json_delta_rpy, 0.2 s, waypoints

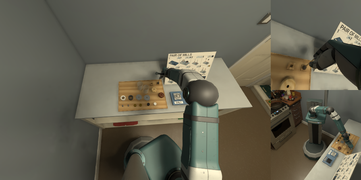R 423 598 139, -12 13 -98, 73 69 0, 11, tips 15 28 125, 16 65 126, 6 44 74. Base. Head 62 62. Camera -30 230 885, 22 42 -88, 88 -47 0

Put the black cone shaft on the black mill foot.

{"arm": {"position": {"x": 0.0, "y": 0.0, "z": 0.2}, "rotation": {"roll": 0.0, "pitch": -0.1, "yaw": -0.1}, "grip": 0.03, "thumb": {"thumb_x": 0.0, "thumb_y": 6.0, "thumb_z": 0.0}, "index": {"index_x": 0.0, "index_y": -6.0, "index_z": 0.0}, "middle": {"middle_x": 0.0, "middle_y": 0.2, "middle_z": 0.1}}}
